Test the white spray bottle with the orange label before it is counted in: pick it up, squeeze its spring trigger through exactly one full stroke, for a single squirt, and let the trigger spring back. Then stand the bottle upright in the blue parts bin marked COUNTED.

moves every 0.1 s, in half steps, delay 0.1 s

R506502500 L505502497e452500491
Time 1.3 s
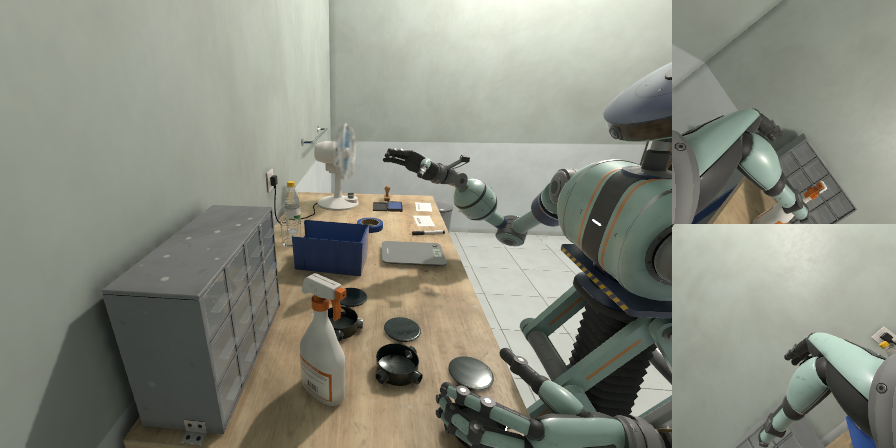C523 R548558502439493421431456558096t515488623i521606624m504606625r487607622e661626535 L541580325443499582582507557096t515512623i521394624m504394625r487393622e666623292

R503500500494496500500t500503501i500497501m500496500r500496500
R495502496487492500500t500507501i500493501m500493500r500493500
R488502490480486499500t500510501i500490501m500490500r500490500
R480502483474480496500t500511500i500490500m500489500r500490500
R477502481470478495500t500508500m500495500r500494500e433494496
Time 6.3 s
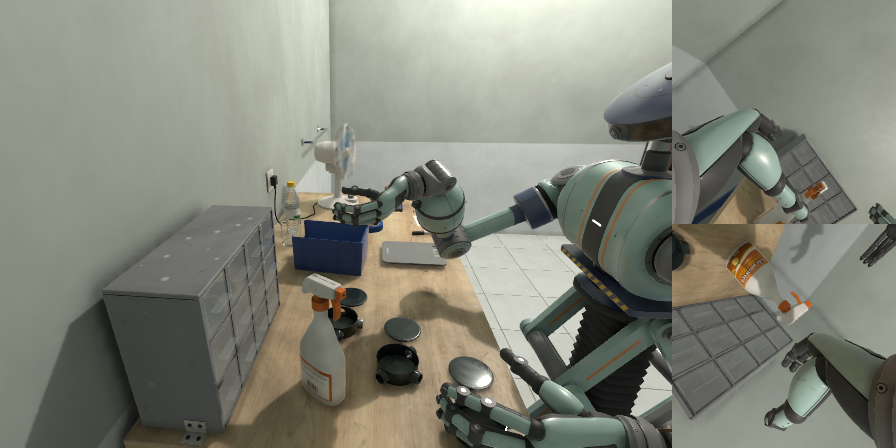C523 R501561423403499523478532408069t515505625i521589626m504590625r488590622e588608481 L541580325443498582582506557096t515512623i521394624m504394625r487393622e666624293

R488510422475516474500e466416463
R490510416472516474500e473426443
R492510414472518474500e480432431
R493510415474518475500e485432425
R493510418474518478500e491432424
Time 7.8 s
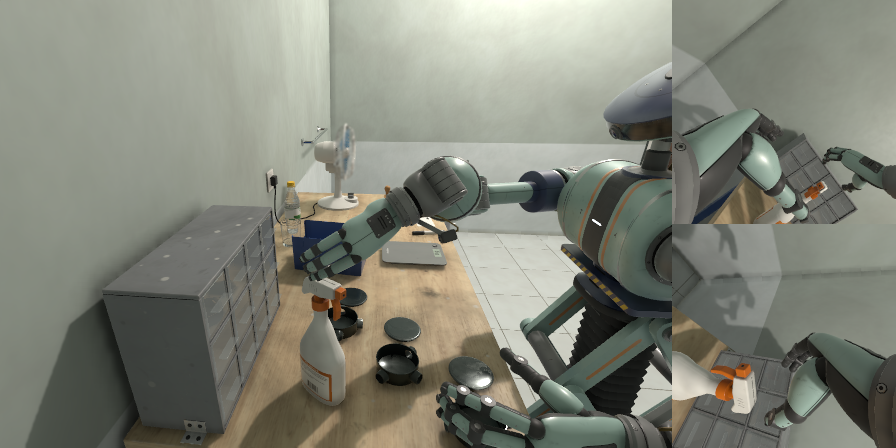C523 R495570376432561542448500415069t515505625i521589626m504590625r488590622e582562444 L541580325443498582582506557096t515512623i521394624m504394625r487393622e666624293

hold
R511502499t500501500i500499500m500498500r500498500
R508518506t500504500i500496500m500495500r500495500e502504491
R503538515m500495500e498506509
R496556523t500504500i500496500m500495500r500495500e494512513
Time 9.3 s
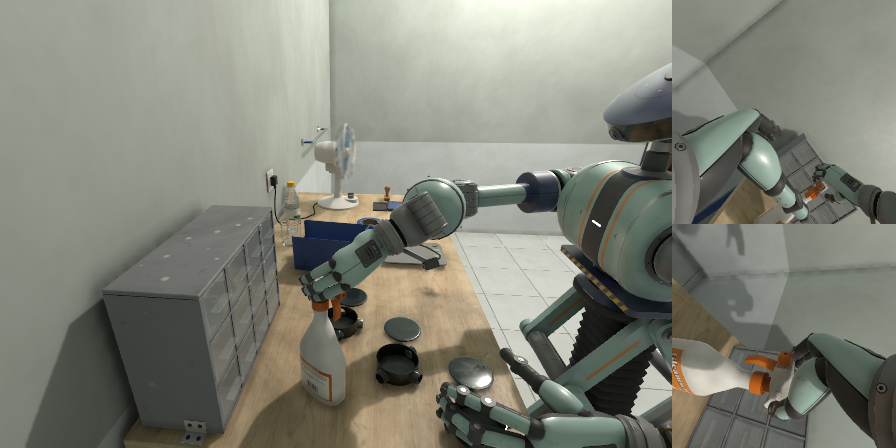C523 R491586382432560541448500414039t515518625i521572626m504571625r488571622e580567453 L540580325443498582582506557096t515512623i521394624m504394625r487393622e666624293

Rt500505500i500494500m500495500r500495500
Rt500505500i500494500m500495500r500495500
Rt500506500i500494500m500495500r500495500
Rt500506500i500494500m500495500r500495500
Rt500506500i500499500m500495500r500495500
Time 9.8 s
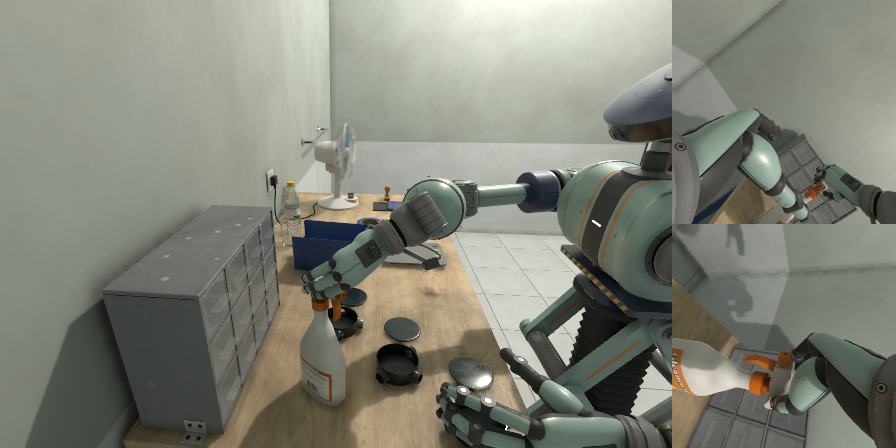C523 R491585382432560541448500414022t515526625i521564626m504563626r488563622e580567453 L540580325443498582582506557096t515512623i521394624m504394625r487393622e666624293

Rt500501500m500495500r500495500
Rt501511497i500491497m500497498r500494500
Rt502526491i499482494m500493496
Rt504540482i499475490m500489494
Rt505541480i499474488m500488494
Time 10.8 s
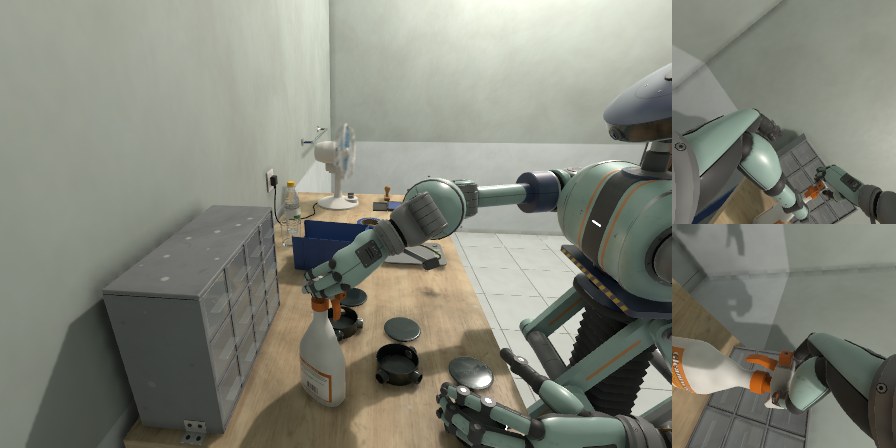C523 R491586382432560541448500414017t515530624i518563626m504562625r487555622e580567453 L541580325443498582582506557096t515512623i521394624m504394625r487393622e666624293

hold
R510502501
hold
hold
hold
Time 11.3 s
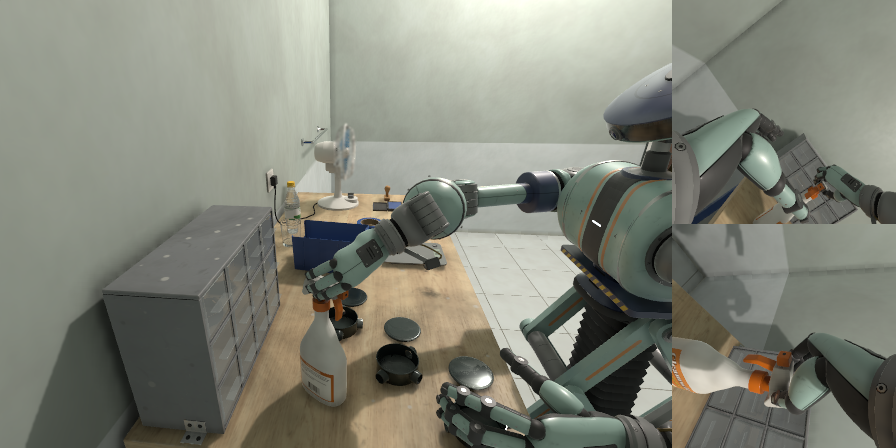C523 R491585382432560541448500414017t516529624i523563626m505562625r488555622e580567453 L541580325443498582582506557096t515512623i521394624m504394625r487393622e666624293

R508490499 L499496510t500498501i500502501m500502500r500502500
R508474499e506482468 L494488526503502500500t500496501i500505501m500505500r500505500
R510450498e509460471 L487478546501504498500t500496501m500505500r500505500
R513428500502494501500e510442479 L485472564503504497500t500496501i500504500m500505500r500505500
R521412518500486500500e507432514 L488468576t500489502i500505501m500502500
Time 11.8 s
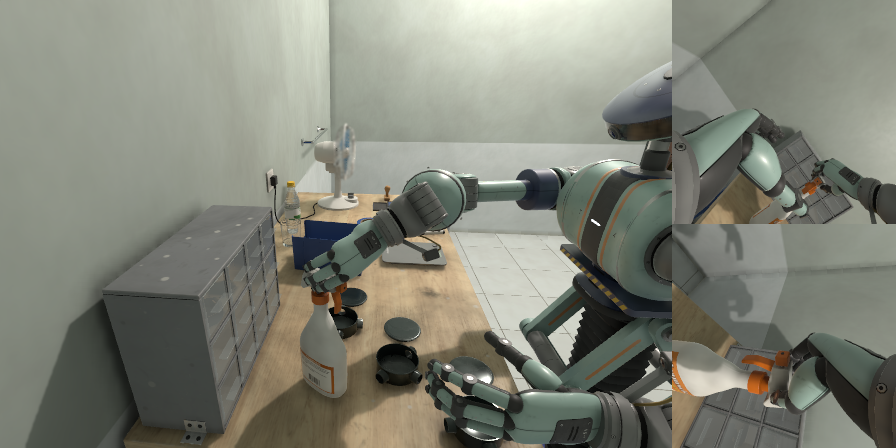C523 R491578382432561541449501414017t517529624i524562626m505561625r488555622e580559454 L537577335444498583583504556093t515508624i521400625m504399625r488399622e657626294

R527410536500476500500e502438547 L487466583503502497500t500498500i500501500r500501500
R530428554499468502500e498464574 L487468589503504497500m500501500
R531452563500464500500t501539481e497496584 L488470592501504496500
R530470567500464500500e497518584 L492474590501504496500
R529474564500462500500e501528579 L495476590503504497500
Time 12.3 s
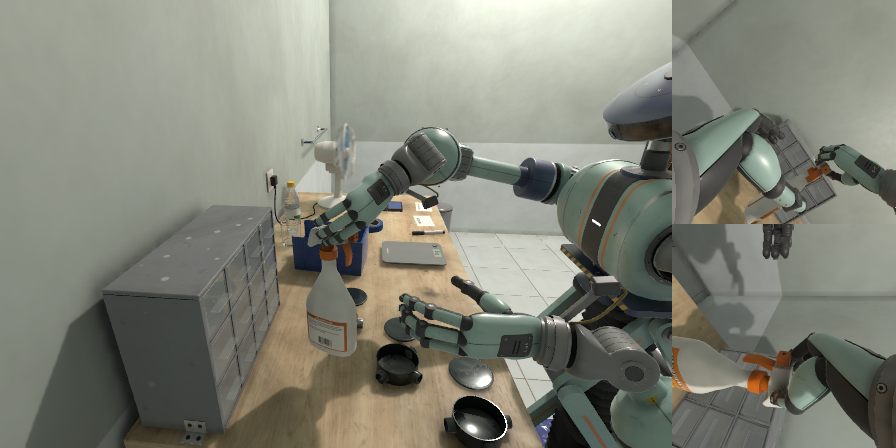C523 R495563393424560524471500404017t517529624i524562626m505561625r488555622e580548472 L532570356446499584584501554089t515505624i521401625m504401625r488400622e637630299

R529476564500462500500e501534567 L497478590503504497500
R529474564500462500500e505536559 L498480592503504497500
R530474567500462500500e507536553 L499480594503504497500
R530476567500462500500e505536541 L501482595503504497500
R528476566500462500500e504538529 L502482596501504496500
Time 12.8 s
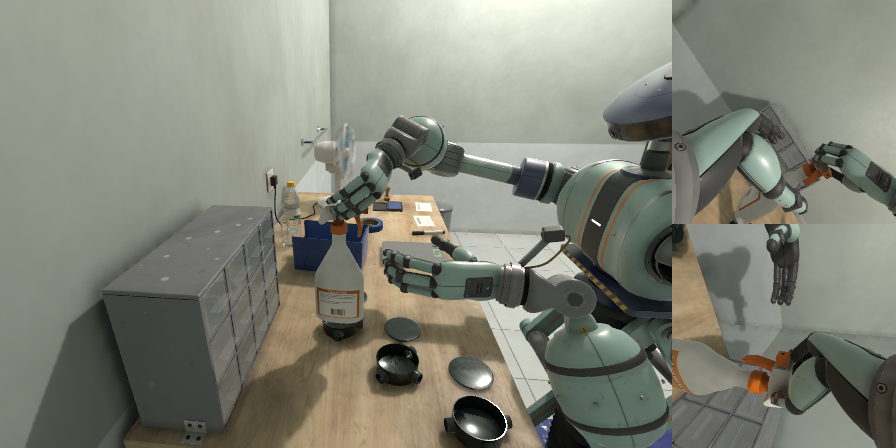C523 R501557411420560494508500400017t517529624i524562626m505561625r488555622e584553500 L529564382449499586586496551090t515505624i521401625m504401625r488400622e609632317

R527476565500462500500e501538517 L502484593501504496500e422490586
R527476565500462500500e498534506 L498486592501504496500e432488586
R527474565500462500500 L493486594501504498500e441486589
R527476565500464500500 L489488596501504498500
R529476561502464501500 L485490592501504498500
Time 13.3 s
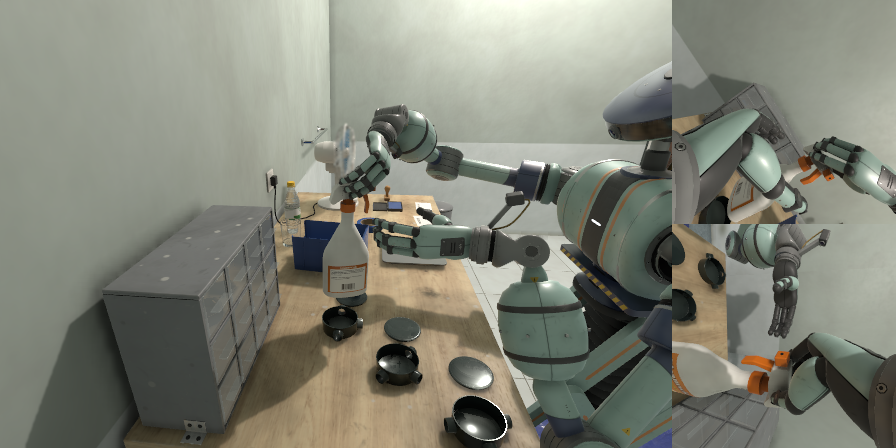C523 R506552426426560470537500407017t517529624i524562626m505561625r488555622e587557509 L527561405451499587587493549090t515505624i521401625m504401625r488400622e596630334

R530478551500466503500 L482492587
R529480540500468503500 L478496578500502497500e466472550
R526484525502476501500 L481498560e466466518
R524486512503482503500 L486498538e475472508
L496500517
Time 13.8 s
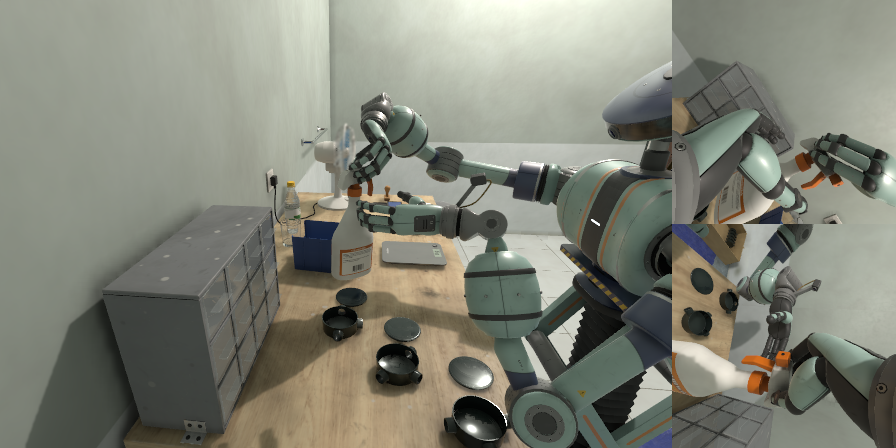C523 R509549438436560453559500419017t516529624i524562626m505562625r488555622e589559512 L521560424452500588588491547090t515505624i521401625m504401625r488400622e587625350

R519490493
hold
R518494491
hold
L504498501
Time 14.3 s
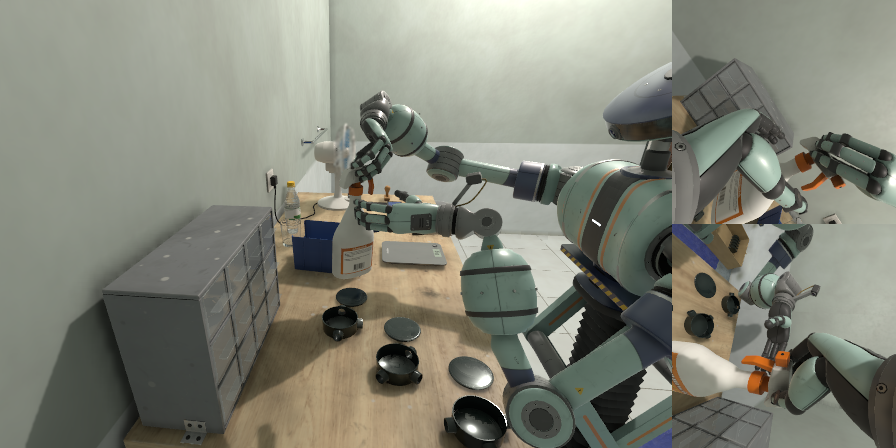C523 R510548438437560452561500421017t516529624i524562626m505562625r488555622e589559512 L520560426453500588588491547090t515505624i521401625m504401625r488400622e586624350

L499498507t500497500i500503500m500503500r500503500e491488498
L490496521t500490501i500506501r500504500e481476494
L477496536502502501500t500499500i500501500m500501500r500501500e475468502
L469498549t500494500i500503500m500502500r500501500e468460510
L470498553t500503499i500499499m500501500e469460515
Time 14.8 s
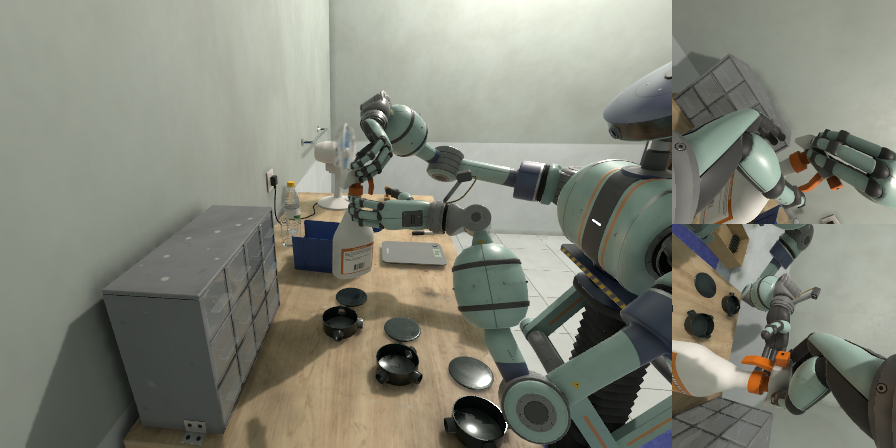C523 R510548438436560452561500420017t516529624i524562626m505561625r488555622e589559512 L515559431453499588588491547082t515500625i521405626m504403625r488403622e583621350

L481498544e474464515
L492498528i500498500e484474510
Le490484505
hold
Rt503539481i496472487m500486493
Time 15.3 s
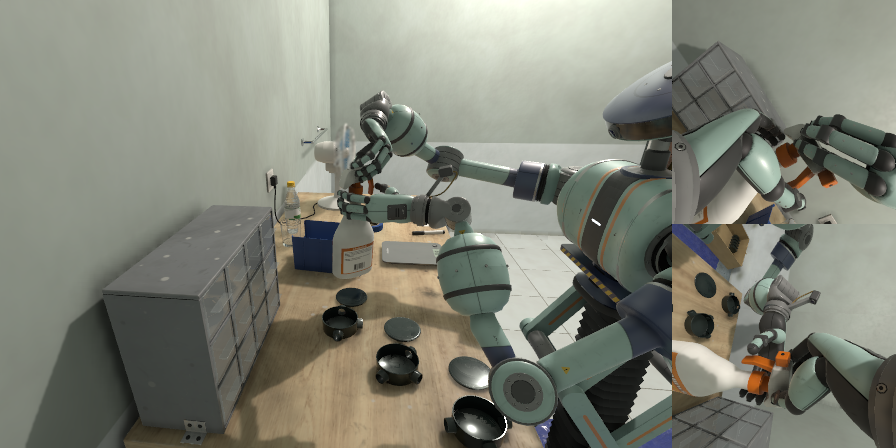C523 R510548438436560452561500420017t517529624i524562626m505561625r488555622e589559512 L511559438453499588588491547083t515502624i521404625m504404625r488403622e578614352

hold
L506498502
hold
R518492491500496503500i500473488 L510498501
L512498502
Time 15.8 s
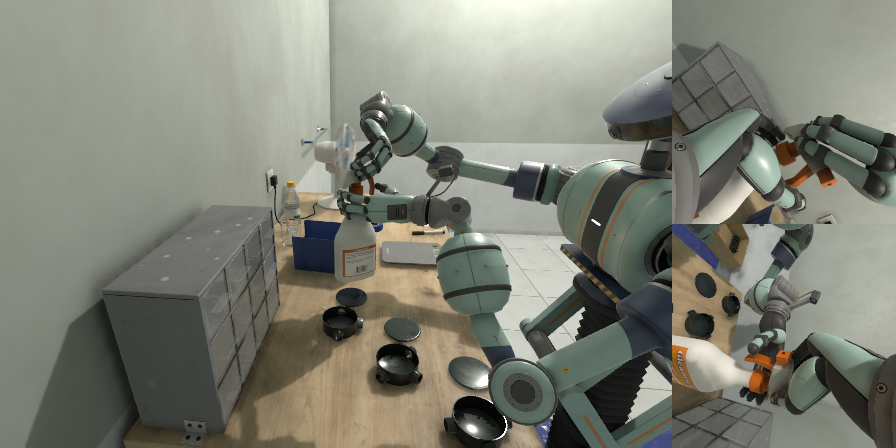C523 R510548438437560452561500421017t517529624i520562626m504561625r488555622e589559512 L511559438453499588588491547083t515502624i521404625m504404625r488403622e578614352

R516494490
hold
hold
hold
Lt500495500i500503500m500503500r500503500
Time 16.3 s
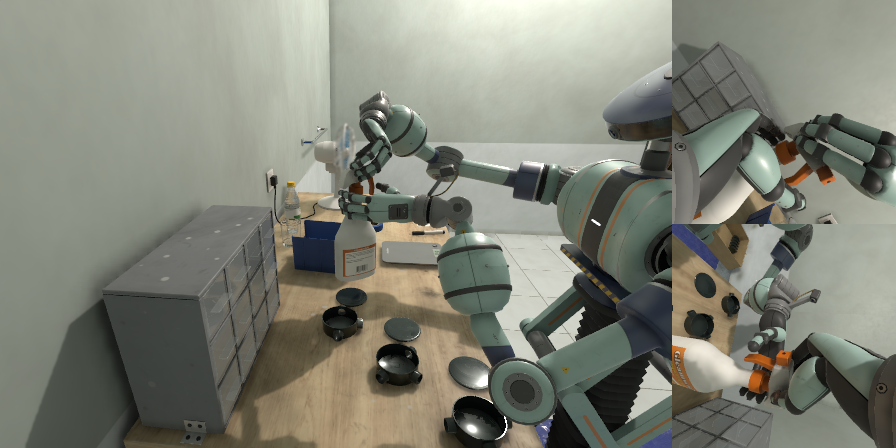C523 R510548438437560451561500421017t517529624i520562626m504561625r488555622e589559512 L511559438453499588588491547083t515502624i521404625m504404625r488403622e578615352

R518494491 Lt500493500i500505500m500505500r500505500
Lt500493500m500505500r500505500
Rt501539481i499472488 Lt500493500i500505500m500505500r500505500
Lt500494500i500505500m500505500r500505500
Lt500494500i500505500m500505500r500505500
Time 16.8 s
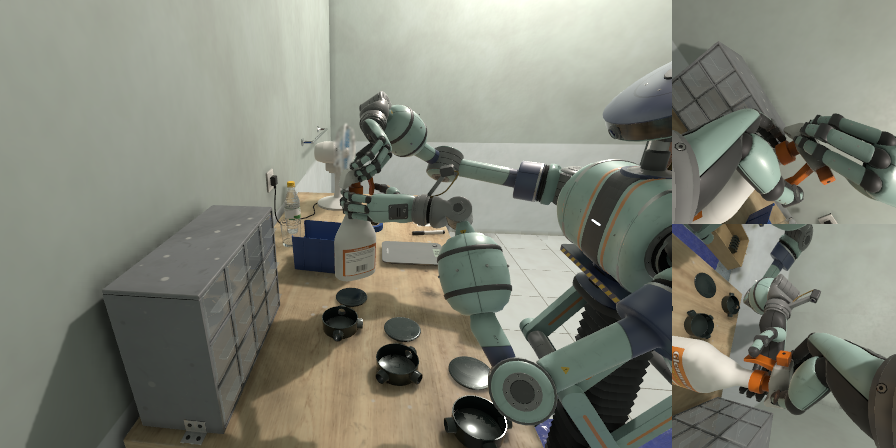C523 R510548438437560451561500421017t517529624i522562626m504561625r488555622e589559512 L511559438453499588588491547066t515493624i521411625m504411625r488411621e578615352

Lt500495500i500505500m500505500r500505500
Lt500500501i500505500m500505500r500505500
Li500505500m500505500r499500500
L507498501i500505500m500505500r500499500
Lt500501500i500499500m500501500
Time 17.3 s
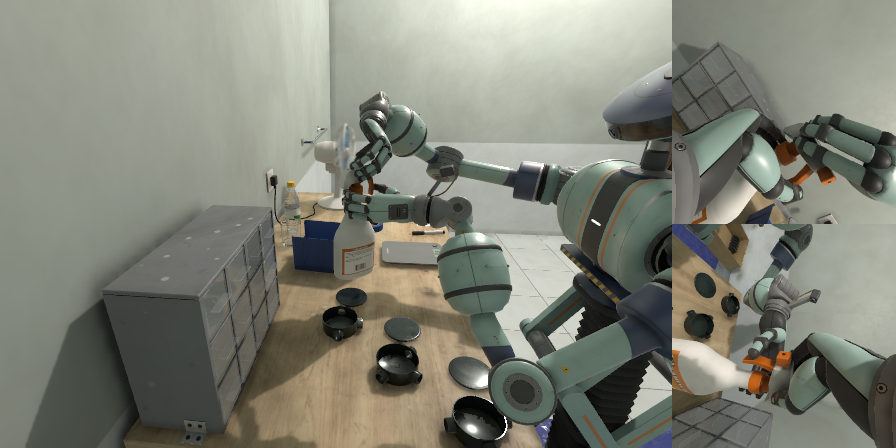C523 R510548438437560451561500421017t516529624i522562626m505561625r488555622e589559512 L511559438453499588588491547061t515493625i521417625m504418625r487414622e578615352

Lt500486499i500507499m500503499r500502500
Lt502469495i500516498m500508498r500504500
Lt503456489i499525496m500513497r500506500
Lt504460490r500507500
Lt505464488i499530493m500519496r500506500
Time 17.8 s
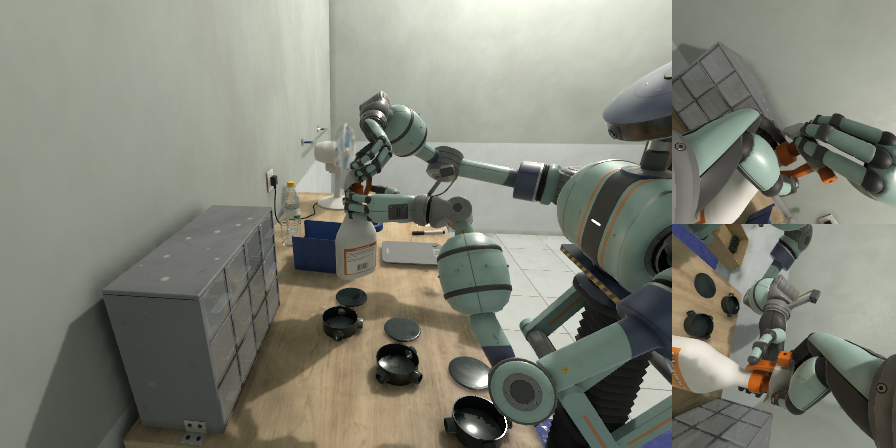C523 R510548438437560451561500421017t516529624i522562626m505561625r488555622e589559512 L511559438453499588588491547045t514480624i521420625m504421625r487417622e578614352

Lt505464488i500531492m500519496r500506499
Lt505463487i500531492r500506499
Li500529492
Lt502477495i500516497m501509498r500502500
Lt500497500i500501500m500501500r500499500
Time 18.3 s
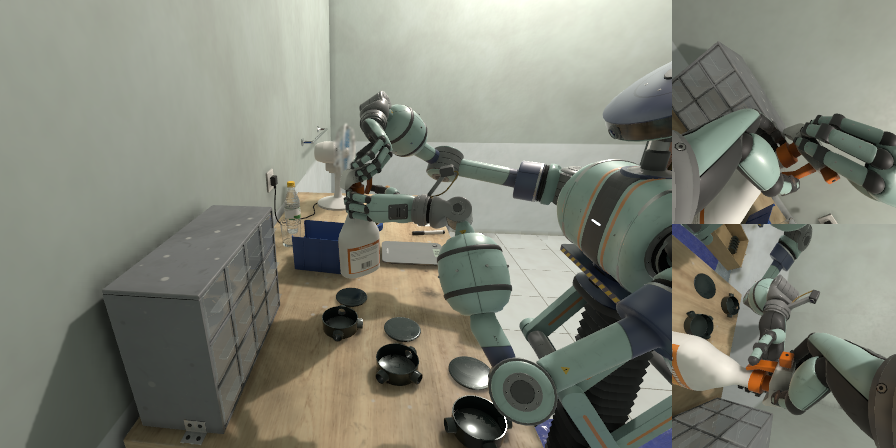C523 R510548438437560451561500421017t516529624i522562626m505561625r488555622e589559512 L511559438453499588588491547044t515482625i521423625m504424625r487422621e578615352

Lt499500500i500499500m500499500r500498500
Lt500499500i500499500m500499500
Lt500494499i500501500m500501499r501500500
Lt501493499i500501500m500502499r500501500
Lt501495499i500498500m500499499r500498500
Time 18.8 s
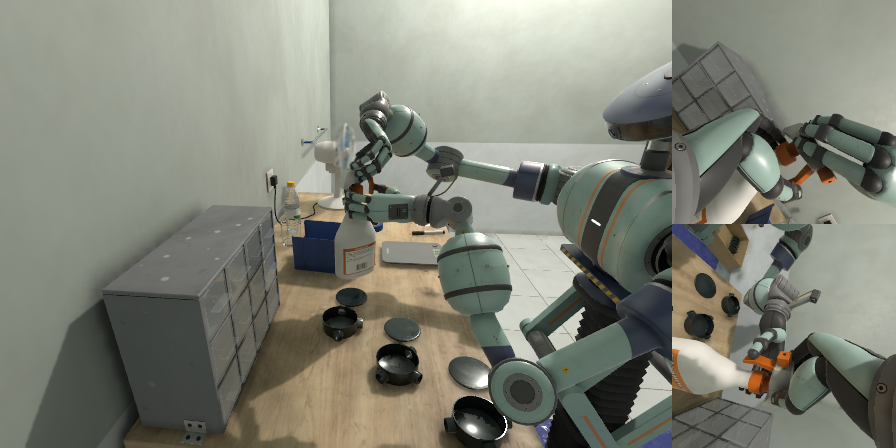C523 R510548438437560451561500421017t516529624i522562626m505561625r488555622e589559512 L511559438453499588588491546058t515491624i521418626m504419625r488416621e578614352

Lt501499500i500494500m500495500r500494500
Lt501503500i500490500m500491500r500490500
Lt501507500i500489499m500487499r500487500
Lt500511500i500490500m500489500r500489500
Lt500508500i500495500m500495500r500495500
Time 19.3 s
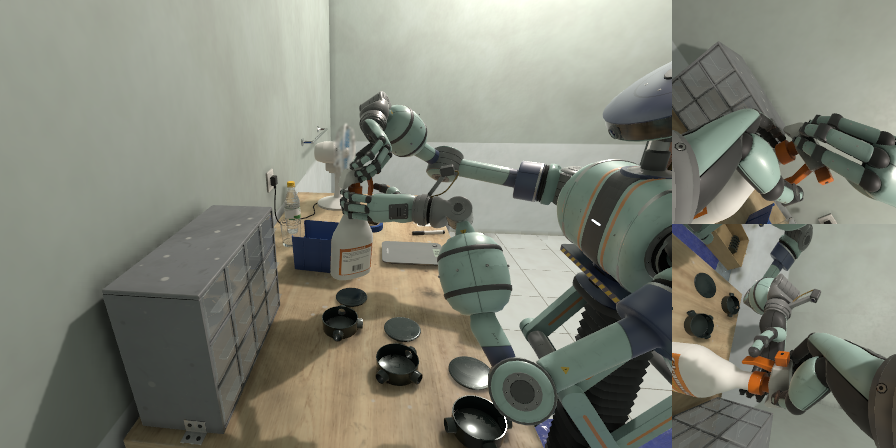C523 R510548438437560451561500421017t516529624i522562626m505561625r488555622e589559512 L511559438453499588588491547078t515498624i521404625m504405625r487402622e578614352

Lt500504500i500499500r500501500
Li500503500m500501500r500503500
L510500495r500503500
L516500482r500502500
R517490496502498504500 L525500464
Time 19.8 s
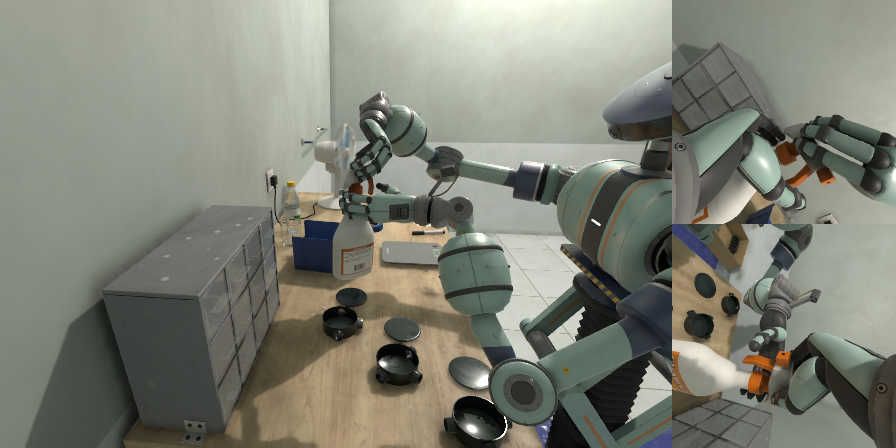C523 R510548439437560451561500421017t516529624i522562626m505561625r488555622e589559512 L512559437453499588588491547082t515502624i521405625m504405625r487404622e579615351

R512482505502500504500i498472487 L534500445e509506452
R509478523502504504500 L541500433e513506438
R506478542503510503500 L544500427e519506435
R505480562503516503500 L540500437e519506443
R504484582500522503500 L533500452e516502456
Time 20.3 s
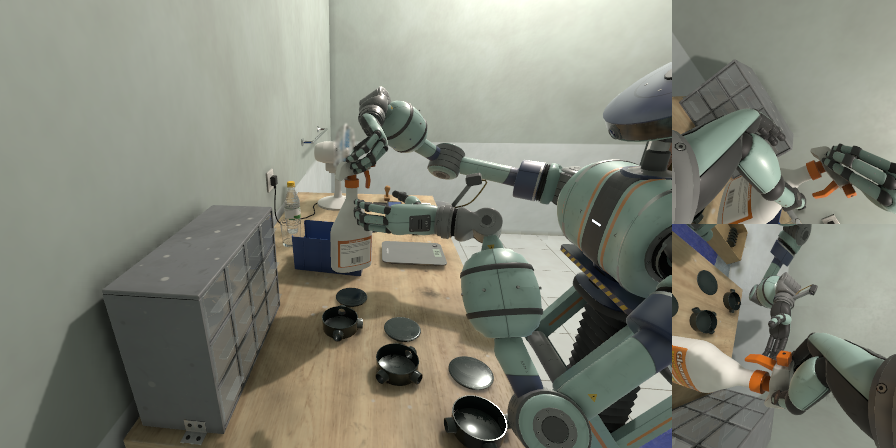C523 R507545449433561458554500416017t516529624i519563626m504561625r488554622e591557516 L521559420453499588588491547082t515502624i521405625m504405625r487404622e583617336

R503488592500524503500 L523500473
R502492596502526504500t501539482 L513498490
R501492595503526503500
R499494594502526501500
R500492592500528503500 L506498500
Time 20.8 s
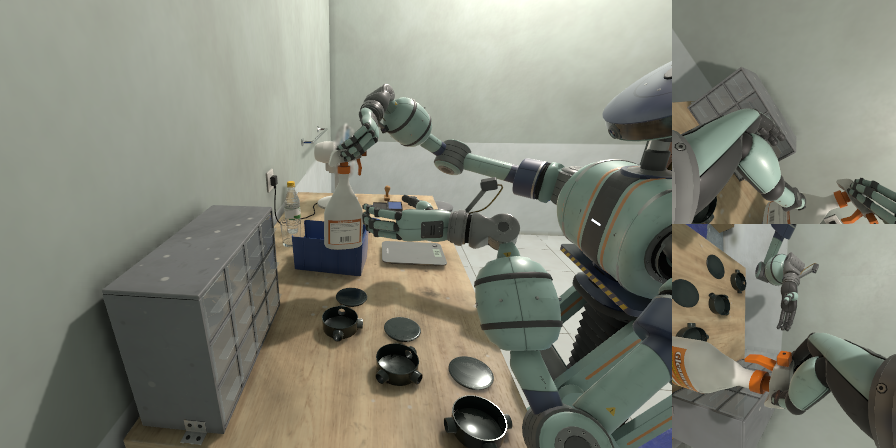C523 R503544474425561474533501406017t516529624i519562626m504561625r488554622e598557526 L523559416453499588588491547082t515502624i521405625m504405625r487404622e585618332

R500494592500528503500
R500494592502526504500
R499494591503526503500
R498494585503526503500t500539482
R500492571502522501500
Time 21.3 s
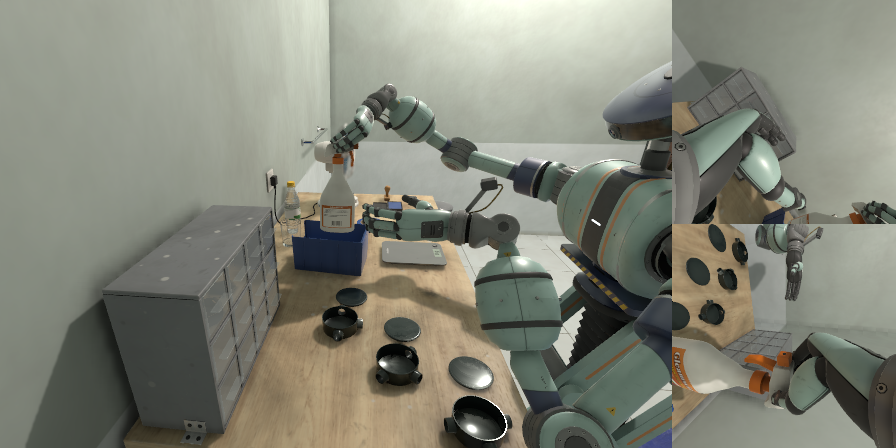C523 R500545502420560495507501400017t516529624i518562626m504561625r488554622e606556534 L523559416453499588588491547082t515502624i521405625m504405625r487404622e585618332

R503492552500516503500
R506492534502510504500
R508494515503506503500
R511492496
hold
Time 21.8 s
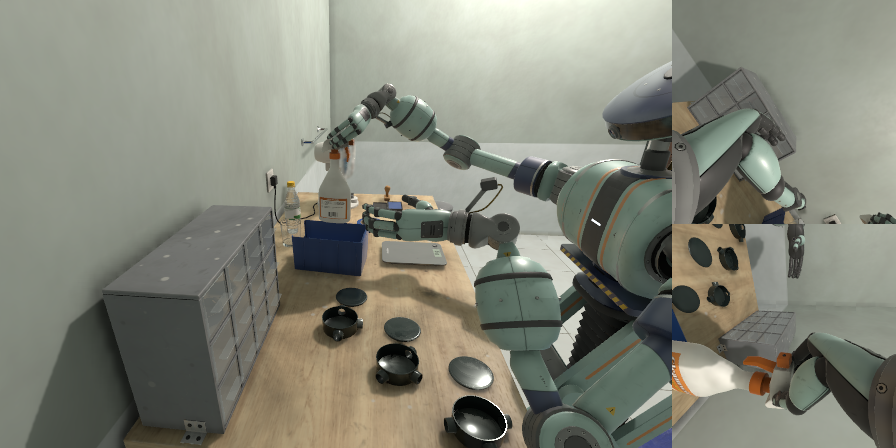C523 R497545517421561506493501400017t514529624i519562626m504561625r488555622e609555536 L523559416453499588588491547082t515502624i521405625m504405625r487404622e585618332

hold
hold
hold
R514488478
R515488476
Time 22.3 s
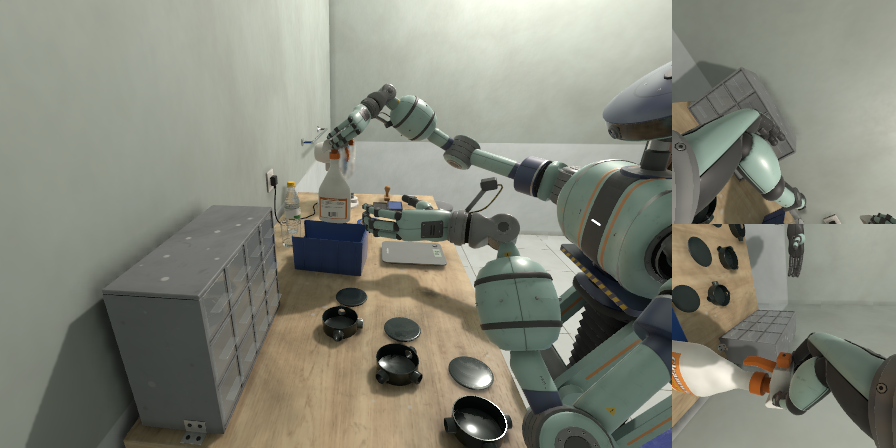C523 R497545517421561506493501400017t514529624i519562626m504561625r488555622e609555536 L523559416453499588588491547082t515502624i521405625m504405625r487404622e585618332

hold
L507500498
hold
L506498500
R514496480
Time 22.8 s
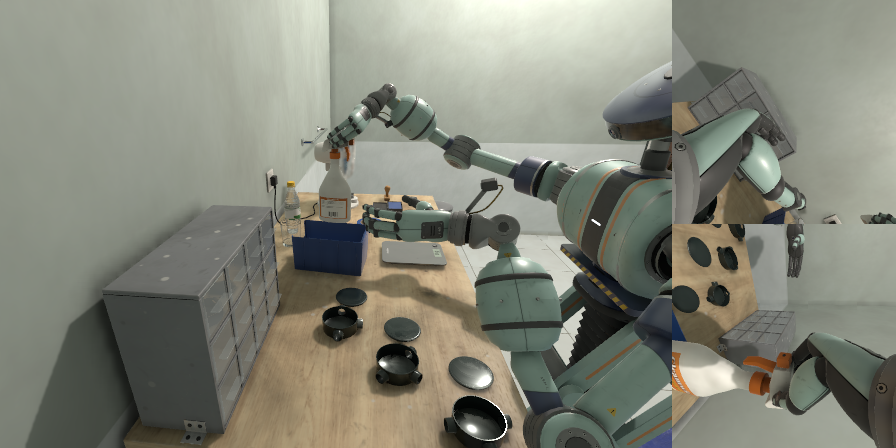C523 R498545516421561506493501400017t514529624i519562626m504561625r488555622e609555536 L523559416453499588588491547082t515502624i521405625m504405625r487404622e585618331

R513514482502496504500
R510540485
R508572491500498503500
R508592494
R507604495500500503500
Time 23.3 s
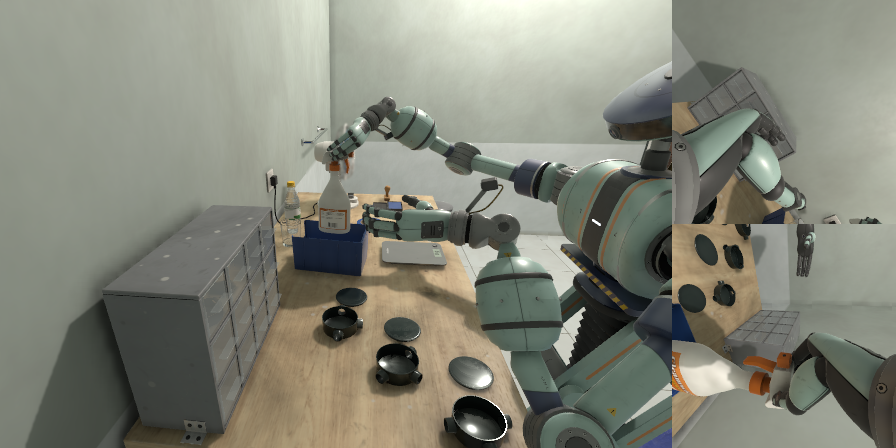C523 R497557516420560506493500400017t514529624i519562626m504561625r488555622e612561539 L523559416453499588588491547082t515502624i521405625m504405625r487404622e585618331

R507600495
R510590495
R508574496
R508552496
R508530499
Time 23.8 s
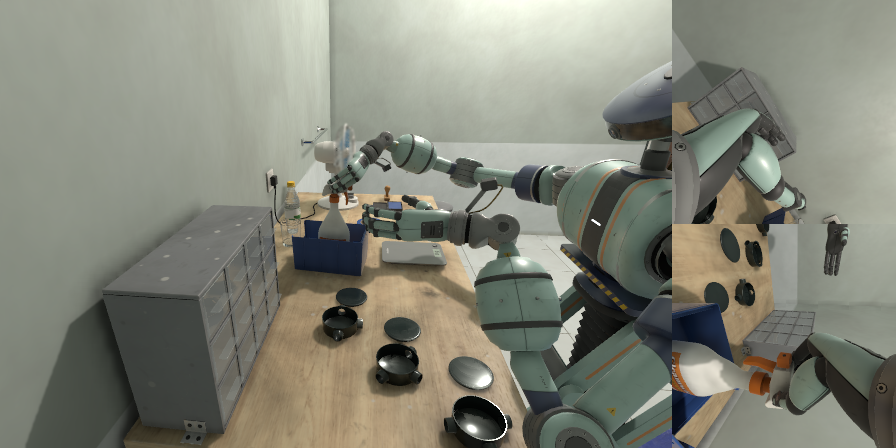C523 R497582516420560505493500400017t514529624i519562626m504561625r488555622e618575543 L523559416453499588588491547082t515502624i521405625m504405625r487404622e585618331

R508508499
Ri501473488m501487495r500499499
hold
Rr500501500
R506502500t501527490i499482493m500491496r500501501
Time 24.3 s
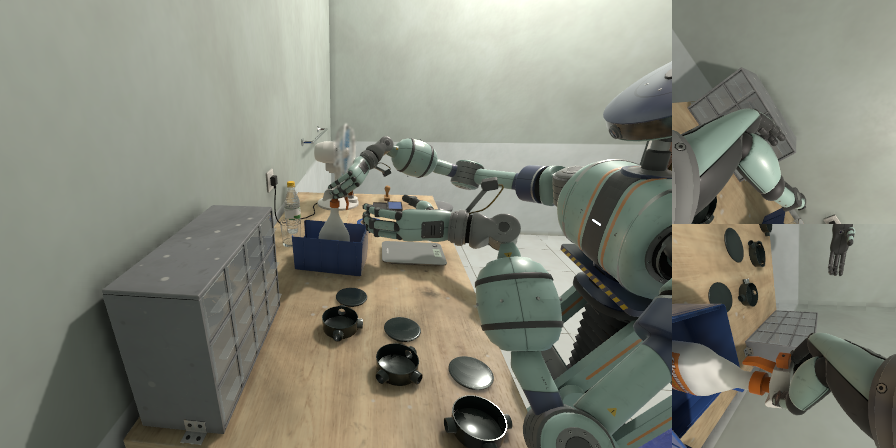C523 R497584516420559505493500400017t514529624i521562626m505561625r488554621e618576544 L523559416453499588588491547082t515502624i521405625m504405625r487404622e585618331

Rt500507499i499496499m500498499
Rt500499500i499500500m499500500
Ri499501500m500501500r500500499
Rt500501499i499501500m500501500r500501499 L504500501
Rt500501500i500502500m500502500r500502500
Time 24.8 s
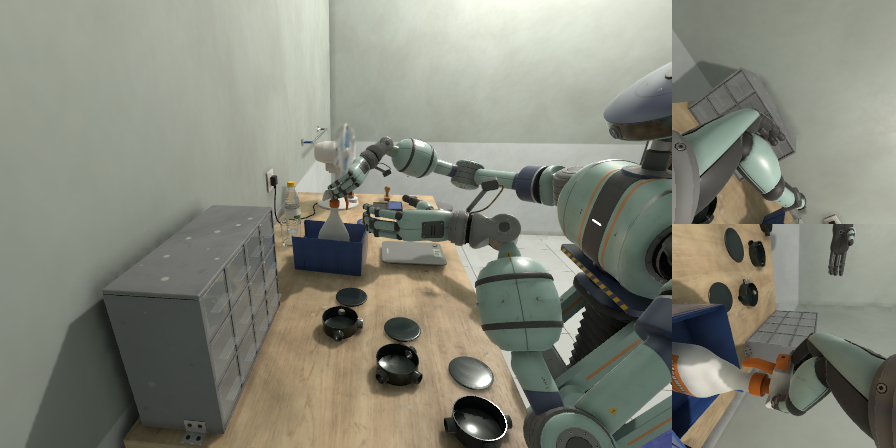C523 R497584516420559505493500400022t514526625i520563626m504563626r488555621e618577544 L523559416453499588588491547082t515502624i521405625m504405625r487404622e585618331

Rt500498500i500504500m500504500r500505500
Rt501495499i500508499m500507499r500507500
Rt501493499i500509499m500509500r500518500
Rt501492499i501509499m500510500r500513500
Rt501491500i501509500m500511500r500515500
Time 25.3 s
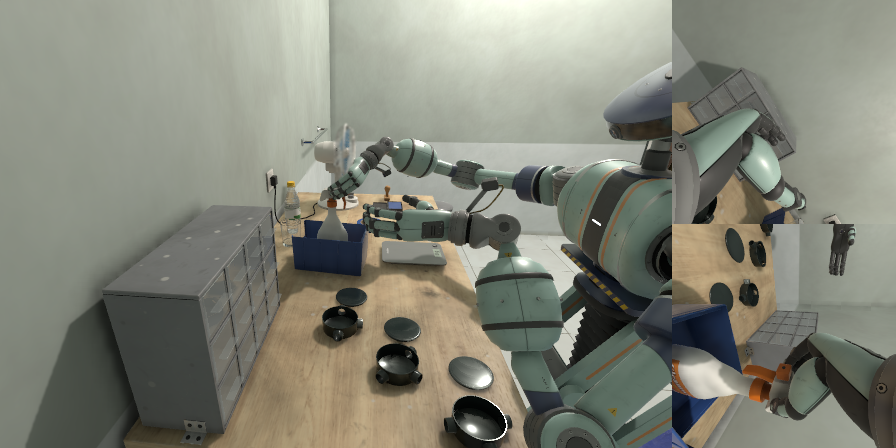C523 R497585516420560505493500400039t515519624i520573625m504573625r487571621e618577544 L523559416453499588588491547082t515502624i521405625m504405625r487404622e585618331

Rt500491500i501510500m500511500r500513500
Rt500492500i500509500m500510500r500512500
Rt500495500i500506500m500506500
hold
hold
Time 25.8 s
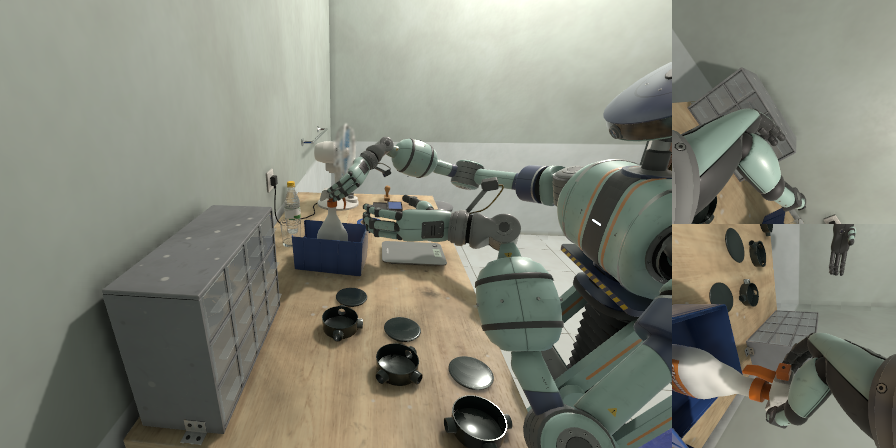C523 R497585516420560505493500400062t515508624i521585625m504586625r487585621e618577544 L523559416453499588588491547082t515502624i521405625m504405625r487404622e585618331

R508496499
R518486500
R530476499
R544462498
R558452497
R566444496
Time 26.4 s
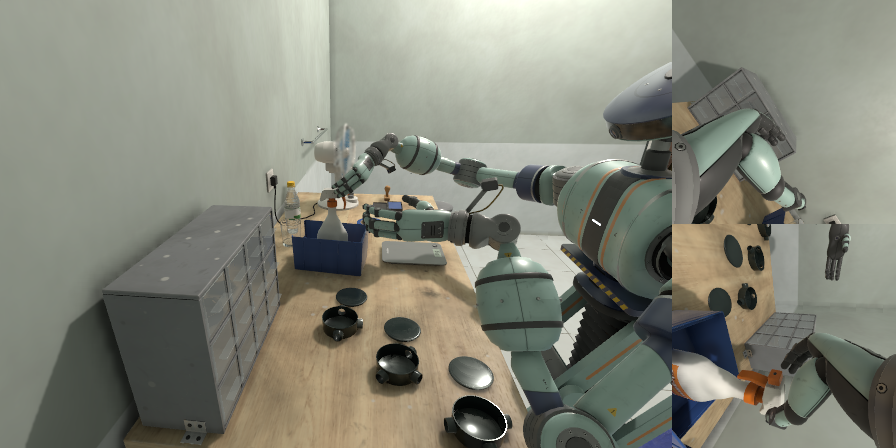C523 R504579516420559506493500400062t515508624i521585625m504586625r487585621e624574548 L523559416453499588588491547082t515502624i521405625m504405625r487404622e585618331

R566446496
R552456497
R535470499
R518488500
hold
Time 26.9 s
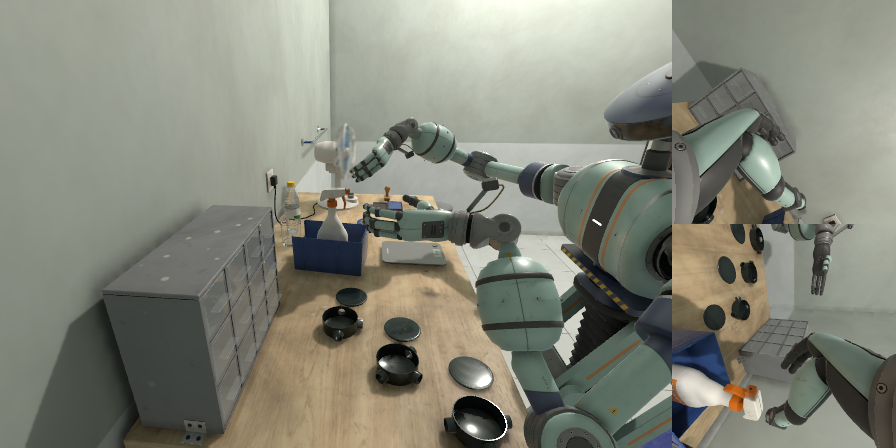C523 R516568515420559506493500400062t515508624i521585625m504586625r487585621e632571551 L523559416453499588588491547082t515502624i521405625m504405625r487404622e585618331

R504500501
hold
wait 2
R503500503
R503502503
R503502503
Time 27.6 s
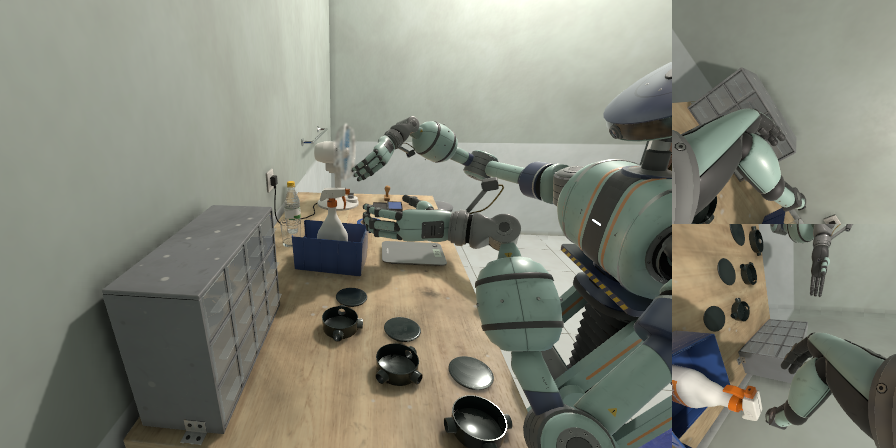C523 R516568515420560506493500400062t515508624i521585625m504586625r487585621e632571551 L523559416453499588588491547082t515502624i521405625m504405625r487404622e585618331

hold
hold
hold
hold
hold
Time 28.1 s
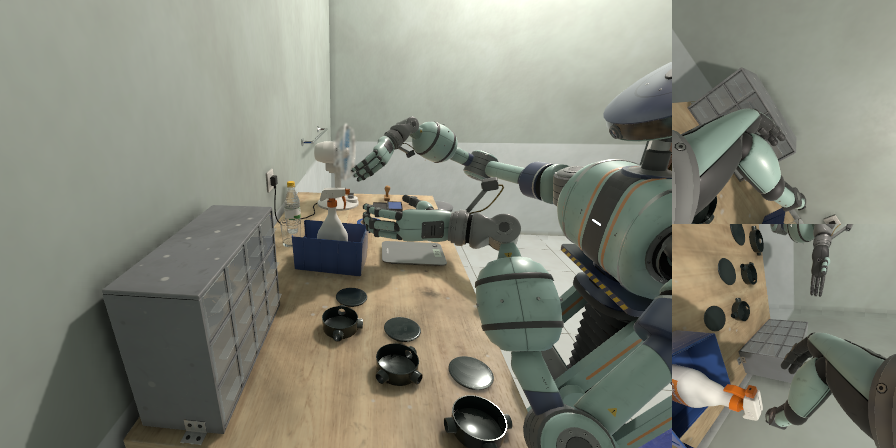C523 R516568515420560506493500400062t515508624i521585625m504586625r487585621e632571551 L523559416453499588588491547082t515502624i521405625m504405625r487404622e585618331

hold
hold
hold
hold
hold
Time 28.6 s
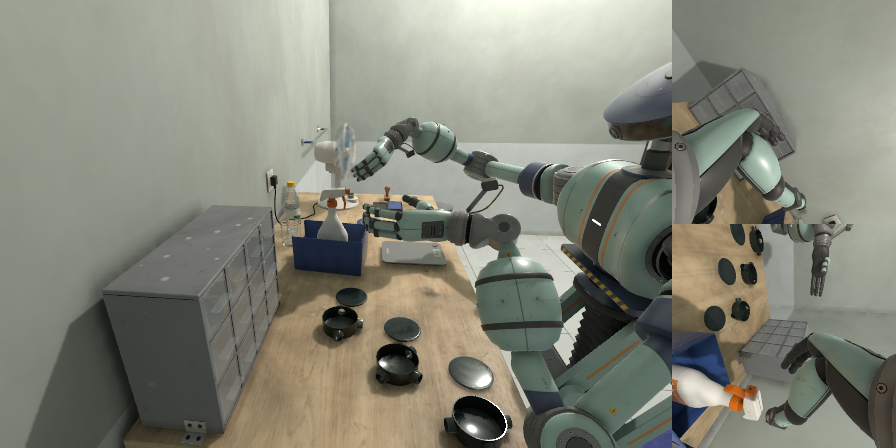C523 R516568515420560506493500400062t515508624i521585625m504586625r487585621e632571551 L523559416453499588588491547082t515502624i521405625m504405625r487404622e585618331

done
